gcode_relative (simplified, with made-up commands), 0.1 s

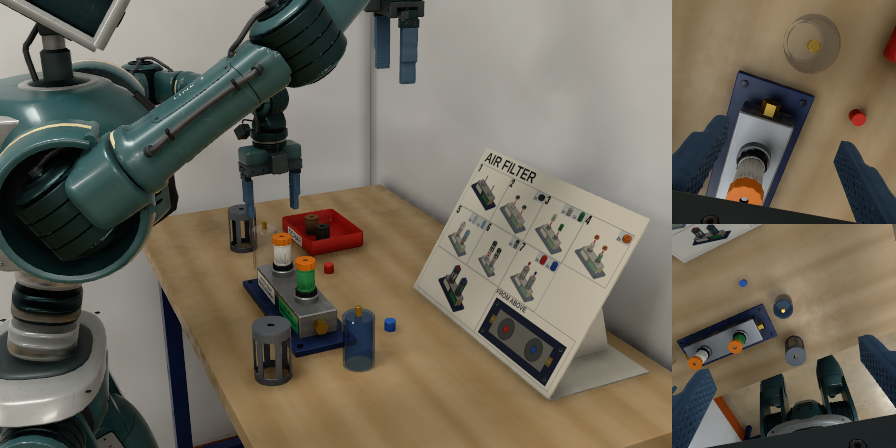R 479 -27 477, 0 0 -100, 0 -100 0, 110. L 347 329 158, 0 0 -100, 96 28 0, 82. Base. Camera 156 -1096 674, 20 91 -36, 98 -22 -1

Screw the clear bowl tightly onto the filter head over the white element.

T2 G91 G1 X-2.2 Y17.0 Z-3.7 A-0.1 B0.0 C11.9 S81.5
